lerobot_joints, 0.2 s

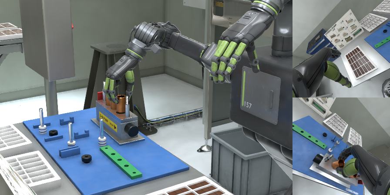R joints 133 76 -111 127 82 -78 53, 412 -300 140, -1 0 -100, 100 -3 -1, 25, tips 14 26 125, 23 65 125, 6 66 125, -10 43 56, -22 41 51. L joints -3 137 47 108 122 -77 47, 371 208 343, 0 0 -100, -100 0 0, 96, tips 15 12 123, 21 -106 124, 4 -106 125, -13 -107 122, -28 -104 102. Torso joints 359. Base. Camera 1031 991 625, -46 -83 -32, -87 49 -1
{"right_j1.pos": 133.0, "right_j2.pos": 75.9, "right_j3.pos": -111.2, "right_j4.pos": 127.0, "right_j5.pos": 81.7, "right_j6.pos": -78.1, "right_j7.pos": 52.8, "right_grip.pos": 26, "right_thumb_x.pos": 14.4, "right_thumb_y.pos": 26.1, "right_thumb_z.pos": 124.6, "right_index_x.pos": 23.4, "right_index_y.pos": 65.4, "right_index_z.pos": 125.0, "right_middle_x.pos": 5.6, "right_middle_y.pos": 66.3, "right_middle_z.pos": 125.1, "right_ring_x.pos": -9.9, "right_ring_y.pos": 43.1, "right_ring_z.pos": 56.2, "right_little_x.pos": -21.7, "right_little_y.pos": 41.5, "right_little_z.pos": 51.0, "left_j1.pos": -3.0, "left_j2.pos": 137.2, "left_j3.pos": 46.7, "left_j4.pos": 107.6, "left_j5.pos": 122.1, "left_j6.pos": -76.7, "left_j7.pos": 47.3, "left_grip.pos": 100, "left_thumb_x.pos": 15.0, "left_thumb_y.pos": 12.0, "left_thumb_z.pos": 123.1, "left_index_x.pos": 21.1, "left_index_y.pos": -105.6, "left_index_z.pos": 124.2, "left_middle_x.pos": 4.0, "left_middle_y.pos": -106.2, "left_middle_z.pos": 125.3, "left_ring_x.pos": -12.6, "left_ring_y.pos": -106.9, "left_ring_z.pos": 121.5, "left_little_x.pos": -28.2, "left_little_y.pos": -104.4, "left_little_z.pos": 102.2, "t1.pos": 359.3, "forward.pos": 0.0, "left.pos": 0.0, "turn_left.pos": 0.0}

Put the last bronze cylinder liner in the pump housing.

{"right_j1.pos": 132.6, "right_j2.pos": 75.9, "right_j3.pos": -111.4, "right_j4.pos": 127.3, "right_j5.pos": 81.0, "right_j6.pos": -78.0, "right_j7.pos": 53.1, "right_grip.pos": 10, "right_thumb_x.pos": 15.1, "right_thumb_y.pos": 40.0, "right_thumb_z.pos": 121.4, "right_index_x.pos": 22.5, "right_index_y.pos": 58.9, "right_index_z.pos": 123.3, "right_middle_x.pos": 5.5, "right_middle_y.pos": 59.7, "right_middle_z.pos": 122.6, "right_ring_x.pos": -10.0, "right_ring_y.pos": 43.3, "right_ring_z.pos": 56.1, "right_little_x.pos": -21.2, "right_little_y.pos": 40.9, "right_little_z.pos": 51.6, "left_j1.pos": -3.0, "left_j2.pos": 137.2, "left_j3.pos": 46.7, "left_j4.pos": 107.6, "left_j5.pos": 122.1, "left_j6.pos": -76.8, "left_j7.pos": 47.3, "left_grip.pos": 100, "left_thumb_x.pos": 15.0, "left_thumb_y.pos": 12.0, "left_thumb_z.pos": 123.1, "left_index_x.pos": 21.1, "left_index_y.pos": -105.6, "left_index_z.pos": 124.2, "left_middle_x.pos": 4.0, "left_middle_y.pos": -106.2, "left_middle_z.pos": 125.3, "left_ring_x.pos": -12.6, "left_ring_y.pos": -106.9, "left_ring_z.pos": 121.5, "left_little_x.pos": -28.2, "left_little_y.pos": -104.4, "left_little_z.pos": 102.2, "t1.pos": 359.4, "forward.pos": 0.0, "left.pos": -0.1, "turn_left.pos": 0.0}
